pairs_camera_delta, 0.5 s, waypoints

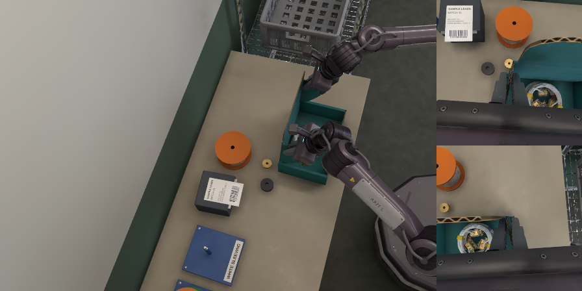R 281 -191 1414, -32 24 92, 30 -89 34, 8. L 211 13 1339, -42 17 89, 35 -88 34, 8. Base. Camera 1441, -14 -40 -91

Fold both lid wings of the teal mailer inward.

R: position x=+0 y=+1 z=+0 rotation rx=+0.0 ry=+0.0 rz=+0.0 grip=-8 | L: position x=+0 y=+0 z=+0 grip=-3 | base forward=+1 left=+0 turn_left=+0.0
